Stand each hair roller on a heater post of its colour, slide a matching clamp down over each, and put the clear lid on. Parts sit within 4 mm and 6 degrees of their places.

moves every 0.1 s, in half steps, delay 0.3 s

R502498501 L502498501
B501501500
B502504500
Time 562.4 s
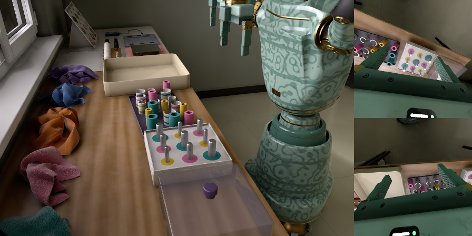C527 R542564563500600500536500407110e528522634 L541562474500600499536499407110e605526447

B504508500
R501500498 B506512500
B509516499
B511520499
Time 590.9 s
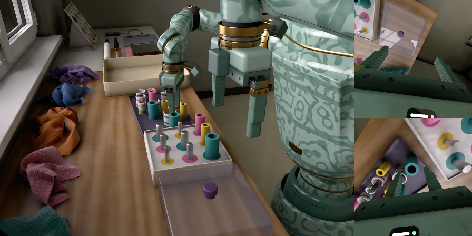C527 R495614483500600500474500404050e514553553 L524562366500600499534499406110e588526337

R502512501
R499526502
R499532502
R502528501
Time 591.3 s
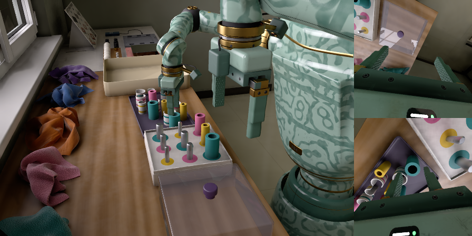C527 R495614483500600500473500404050e513553553 L524562366500600499534499406110e588526337

R503518499
R502510501
hold
hold
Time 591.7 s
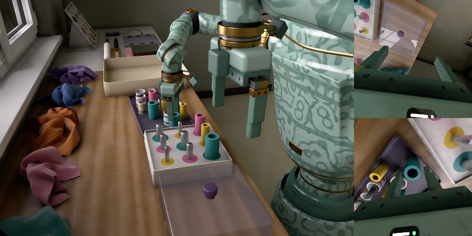C527 R495621483500600500473500404050e513556553 L524562366500600499534499406110e588526337

R500500500500500500482
hold
hold
hold
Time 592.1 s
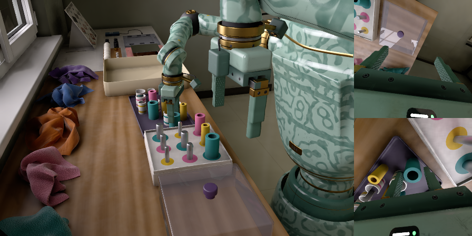C527 R494622483500600500473500404039e513556553 L524562366500600499534499406110e588526337

R502494501500500500493
R502466501
R502436496
R503414486
R503410472
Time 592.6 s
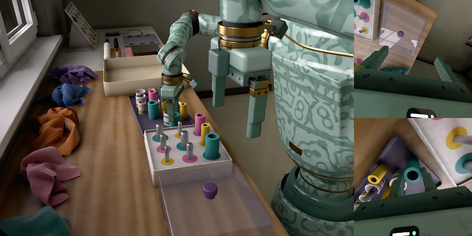C527 R495621483500600501473501404038e513555553 L524562366500600499534499406110e588526337

R502418452
R504432433
R506450416
R509466406
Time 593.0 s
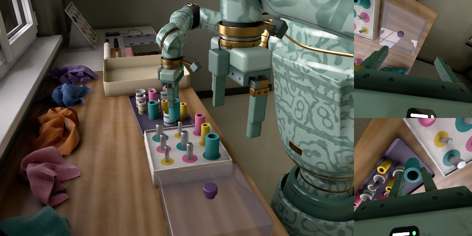C527 R495603479500600500473500404038e512547548 L524562366500600499534499406110e588526337

R507480401
R506490402497500501500
R506496416
R506498434
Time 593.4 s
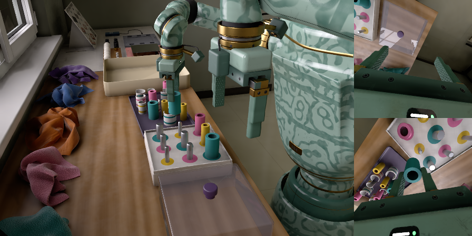C527 R496593461500600501473501404038e506541529 L524562366500600499534499406110e588526337

R504500464
R502500487
hold
hold
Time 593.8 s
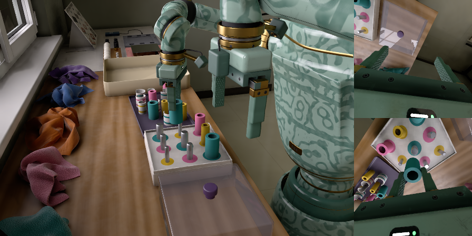C527 R497593444500600500473500404038e504540516 L524562366500600499534499406110e588526337

hold
hold
R514504498
R527510495
R529514495
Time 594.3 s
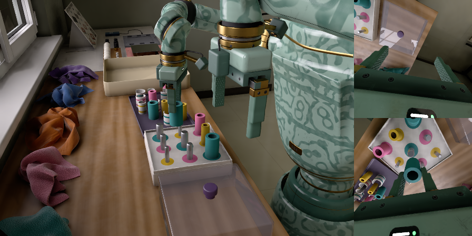C527 R497593443500600500473500404038e504541516 L524562366500600499534499406110e588526337

R525514495
R515514496
R507514499
R503516499
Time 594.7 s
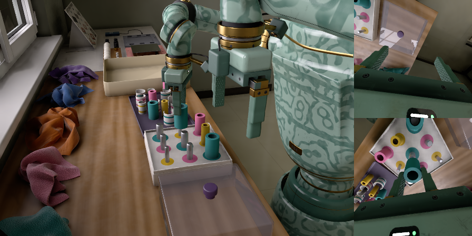C527 R502595443500600500473500404038e504542515 L524562366500600499534499406110e588526337

R502518501
R502524501
R502532501
R502540501
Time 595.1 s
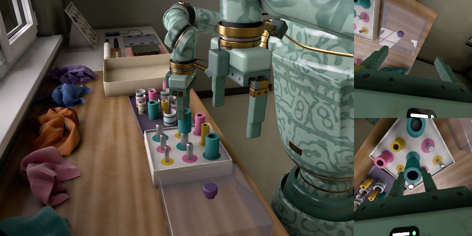C527 R503599442500600500473500404038e503544515 L524562366500600499534499406110e588526337

R502544501
R502536501
R502526501
R502512501
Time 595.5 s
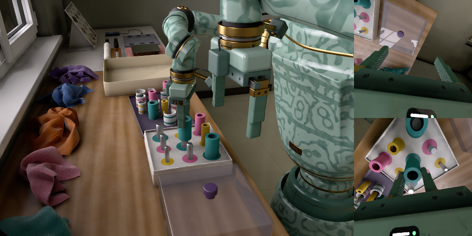C527 R503607442500600500473500404038e502549515 L524562366500600499534499406110e588526337

hold
hold
R502498501500500500510
R502498501500500500508
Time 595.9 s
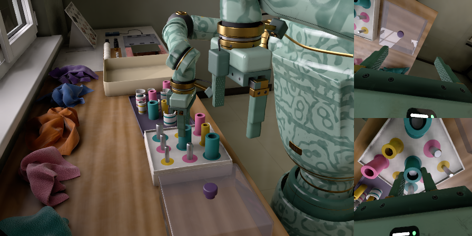C527 R503611442500600500473500404038e502551515 L524562366500600499534499406110e588526337

hold
hold
R502494501
R501474503
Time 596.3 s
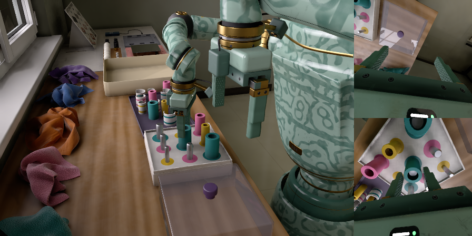C527 R503611442500600500473500404046e502551515 L524562366500600499534499406110e588526337

R497454510
R490456538
R484472568500500500488
R478488590
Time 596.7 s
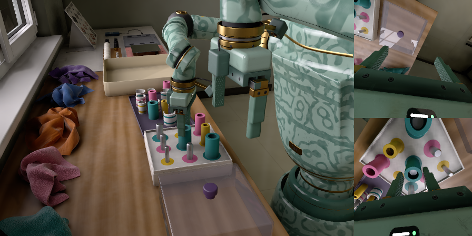C527 R503608443500600500473500404046e503548516 L524562366500600499534499406110e588526337

R474496601
R473498605
R472500607
R472504607
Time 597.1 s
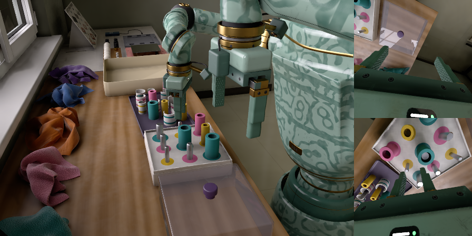C527 R499603458500600500473499404034e506546533 L524562366500600499534499406110e588526337

R474506606
R474508607503500499500
R474512606
R474522603
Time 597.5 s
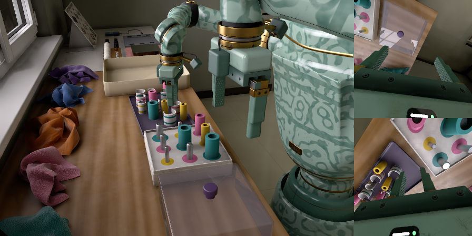C527 R493603480500600499473499404034e514548553 L524562366500600499534499406110e588526337

R474530597
R481540573
R489544548
R495528524
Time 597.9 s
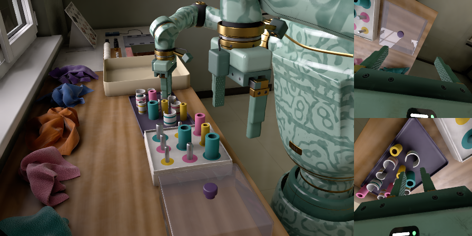C527 R487607502500600499473499404034e525552567 L524562366500600499534499406110e588526337

R498510508
hold
hold
R500512500
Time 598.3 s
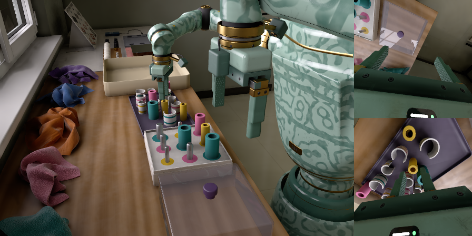C527 R485614511500600500474500404034e528555570 L524562366500600499534499406110e588526337

R498526499
R498532499
R501528498
R503518499
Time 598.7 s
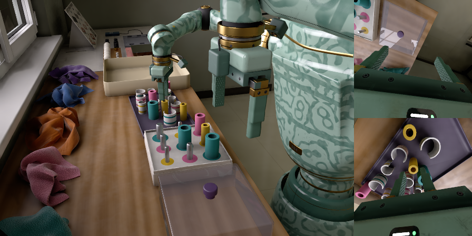C527 R485616511500600500473500404034e527556570 L524562366500600499534499406110e588526337

R502510501
hold
R500500500
R500498500500500500485
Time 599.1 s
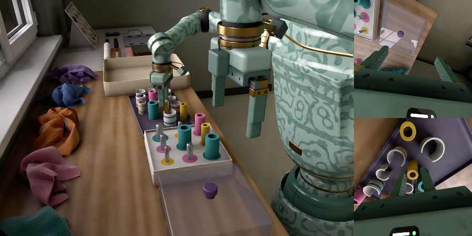C527 R485622511500600500473500404034e527557570 L524562366500600499534499406110e588526337

hold
hold
hold
R501492498
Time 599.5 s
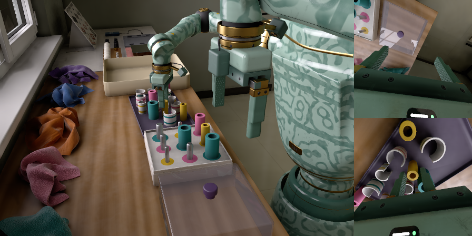C527 R485622511500600500473500404024e527557570 L524562366500600499534499406110e588526337

R501462498500500500494
R500428500
R502406496
R504400488
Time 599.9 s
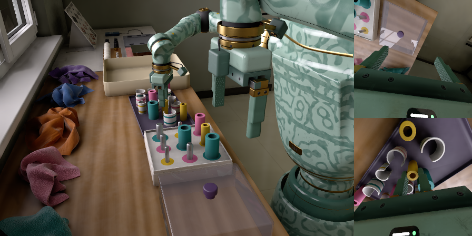C527 R485619511500600500473500404024e527556570 L524562366500600499534499406110e588526337

R508410462
R510428434
R516454410
R518476397e451472431
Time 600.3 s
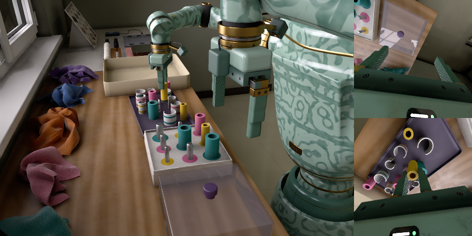C527 R485599507500600500474500404024e526550568 L524562367500600499534499406110e588526337

R519492393e452478425
R520498392e455484420
R520500392
R520500392497500501500
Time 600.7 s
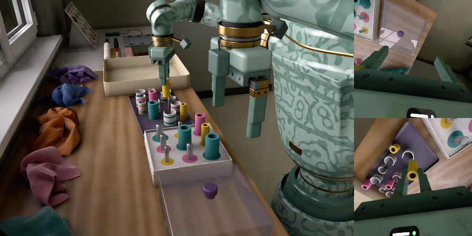C527 R489592487500600501474501404024e516544553 L524562366500600499534499406110e588526338

R518500406
R514500427
R507500459
R503500486
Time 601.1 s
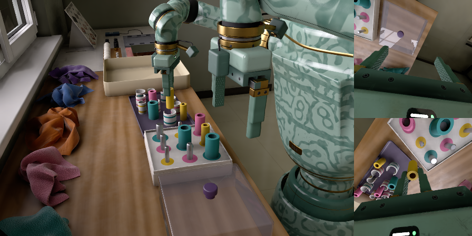C527 R493592464500600501474501404024e508542535 L524562366500600499534499406110e588526338

hold
hold
hold
hold
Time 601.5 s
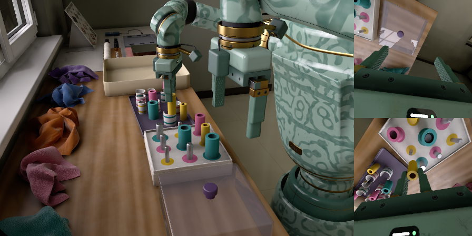C527 R494592459500600500473500404024e506541531 L524562366500600499534499406110e588526338

R514506498
R527512495
R529514495
R524514496
R515518496
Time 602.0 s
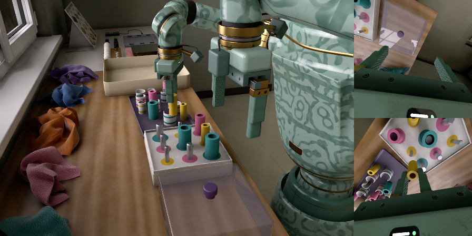C527 R496594458500600500474500404024e506542531 L524562366500600499534499406110e588526337

R507518499
R502516501
R502518501
R502526501
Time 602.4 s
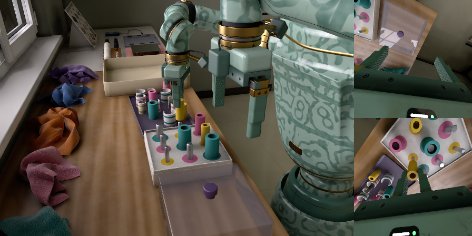C527 R500598458500600500473500404024e505544530 L524562366500600499534499406110e588526337

R502532501
R502540501
R502542501
R502536501
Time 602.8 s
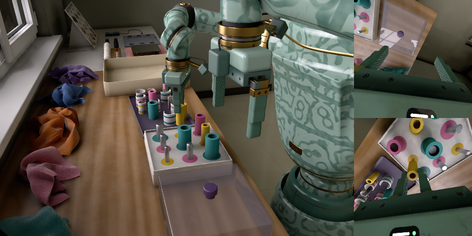C527 R500603458500600500474500404024e505547530 L524562366500600499534499406110e588526337

R502526501
R502512501
hold
hold
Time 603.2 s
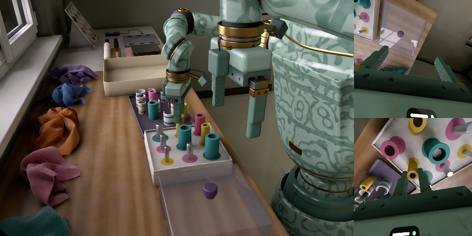C527 R500611458500600500473500404024e504552530 L524562366500600499534499406110e588526337

R502498501500500500510
R502498501500500500508
hold
hold
R500496500
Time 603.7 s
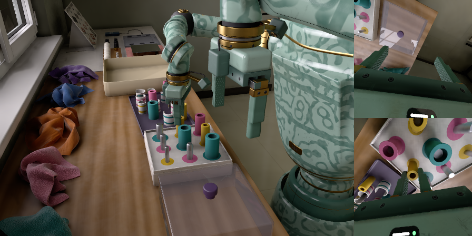C527 R500612458500600500473500404033e504552530 L524562366500600499534499406110e588526337

R500474500
R496452507500502500500
R485454530500506500500
R472472556500510500518
R462488577500514500500
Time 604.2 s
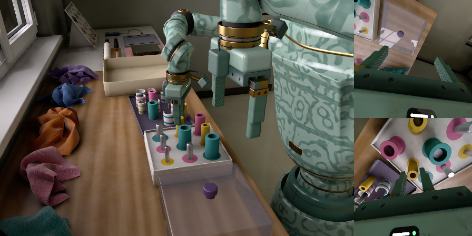C527 R499606458500600500473500404032e505549531 L524562366500600499534499406110e588526337

R456498590500516500500
R454502593502516501500
R453504595502514501500
R454508593502514501500
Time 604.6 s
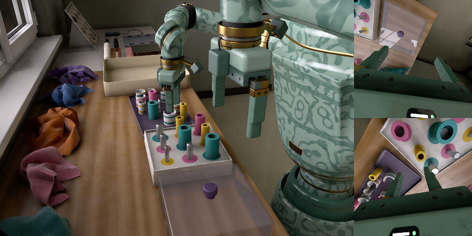C527 R493603471500600500465500406050e509548544 L524562366500600499534499406110e588526337

R454514593500516500500
R455522591500516500500
R458530584502514501500
R469540563502512501500
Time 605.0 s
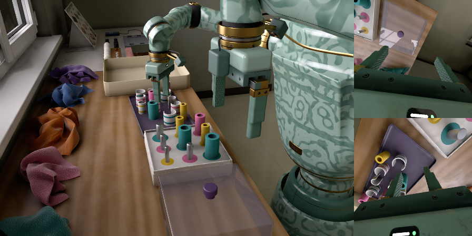C527 R483604491500600500455500411050e517550557 L524562366500600499534499406110e588526337

R480544541502510501500
R490528520502506501500
R499510506
hold
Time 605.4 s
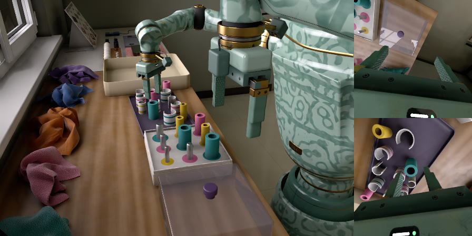C527 R475612507500600500446500416050e521554563 L524562366500600499534499406110e588526337

hold
R501512498
R501526498
R502530501
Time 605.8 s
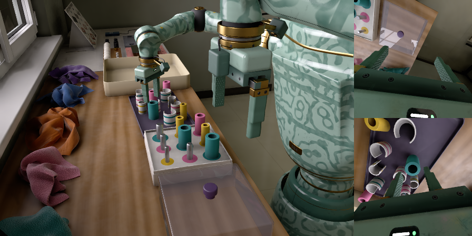C527 R474614508500600500445500417050e521555564 L524562366500600499534499406110e588526337

R502526501
R502518501
R500510500
R500504500
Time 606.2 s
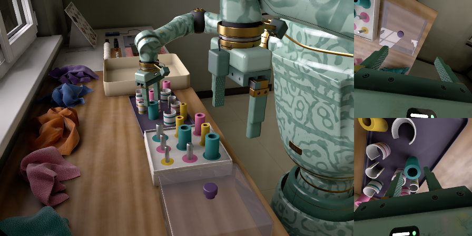C527 R474620508500600500445500416050e521557563 L524562366500600499534499406110e588526337

hold
hold
R502498501500500500483
hold
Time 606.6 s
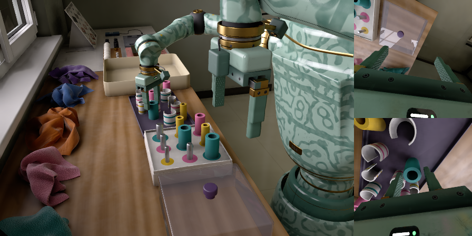C527 R474622508500600500445500417050e520558563 L524562366500600499534499406110e588526337

hold
hold
R501492498
R501466498500500500494
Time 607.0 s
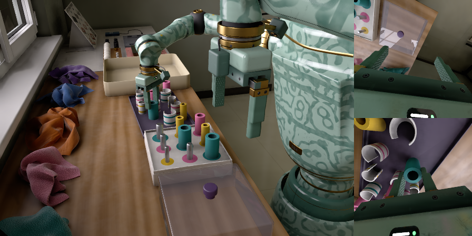C527 R474622508500600500445500417038e520558563 L524562366500600499534499406110e588526337

R501436498
R503414490
R503410475
R504418451
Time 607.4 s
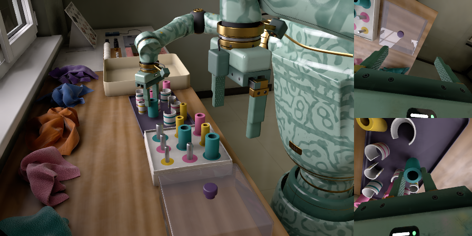C527 R474615508500600500445500416038e521555564 L524562366500600499534499406110e588526337

R505430431
R509448415
R511464405
R510480402
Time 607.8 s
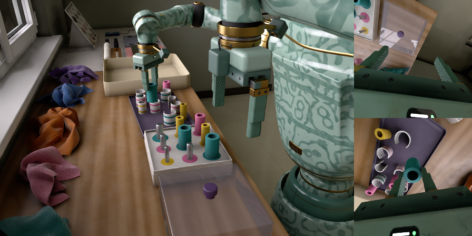C527 R475598498500600500445500416038e517548557 L524562366500600499534499406110e588526337

R509490400
R510496398
R511498401
R509498415
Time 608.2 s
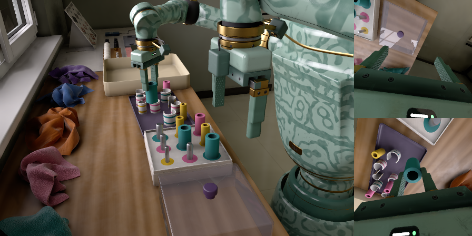C527 R477593477500600501445501416038e509544542 L524562366500600499534499406110e588526338

R508498435
R504500464
hold
R502498501
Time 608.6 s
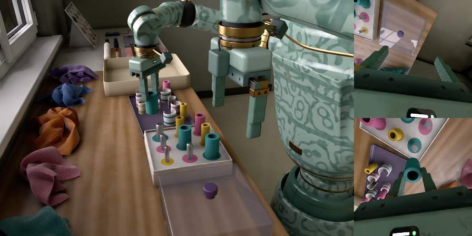C527 R479592458500600501445501416038e505543526 L524562366500600499534499406110e588526337

hold
R503498499
R512504495
R521510488
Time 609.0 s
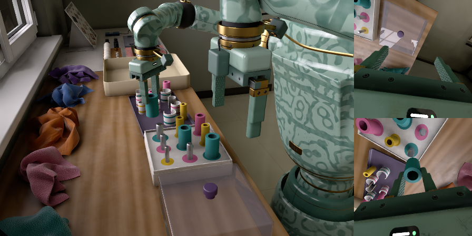C527 R479592458500600500445500416038e505543525 L524562366500600499534499406110e588526337

R524514487
R521516488
R514516494
R508516497
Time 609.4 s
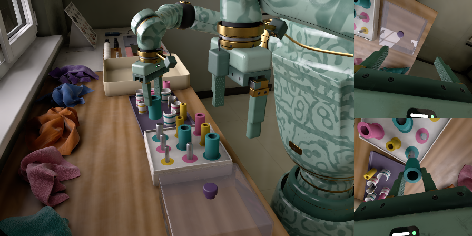C527 R482594455500600500445500416038e504544525 L524562366500600499534499406110e588526337

R504516500
R502516501
R502524501
R502532501
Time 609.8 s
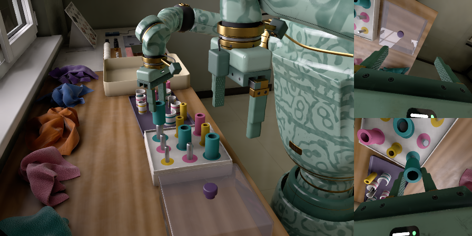C527 R484598454500600500445500416038e504547524 L524562366500600499534499406110e588526337

R502540501
R502544501
R502536501
R502524501
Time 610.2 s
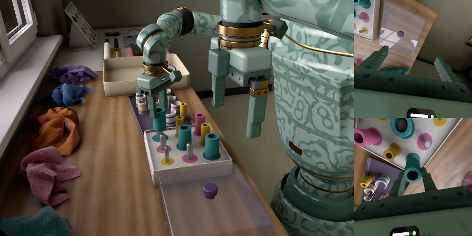C527 R484605455500600501445501416038e503550525 L524562366500600499534499406110e588526337

R502512501
hold
hold
hold
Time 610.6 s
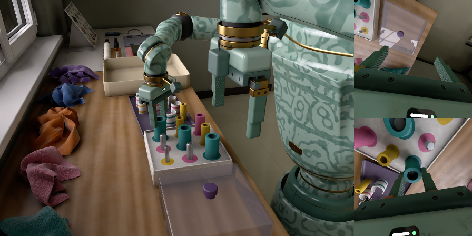C527 R484611455500600501445501416038e503554525 L524562366500600499534499406110e588526337

R501498498500500500510
R501498498500500500509
R502498501
hold
R502484501
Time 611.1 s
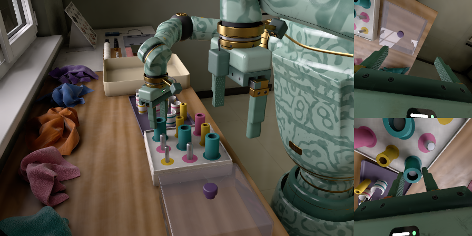C527 R484611454500600501445501416047e503554525 L524562366500600499534499406110e588526337

R501462503
R507454517
R515462541
R525478566500500500490
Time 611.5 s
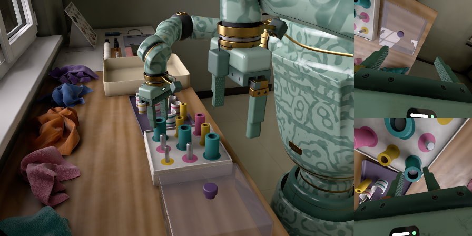C527 R484608455500600500445501416047e503552525 L524562366500600499534499406110e588526337

R531492582
R535500591
R536504594
R538508595
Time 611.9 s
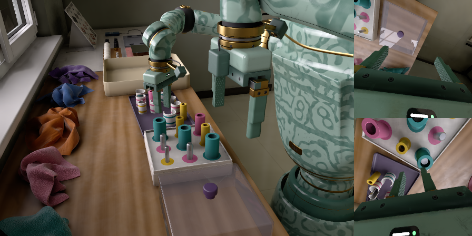C527 R489603467500600500445500416037e507549538 L524562366500600499534499406110e588526337

R538512595
R537518592
R534528588
R528536574
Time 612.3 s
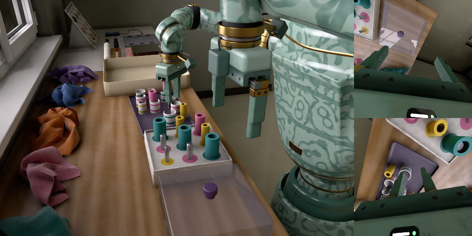C527 R496604487500600500445500416037e516551557 L524562366500600499534499406110e588526337

R520544550
R512536526
R506518510500500500500
hold
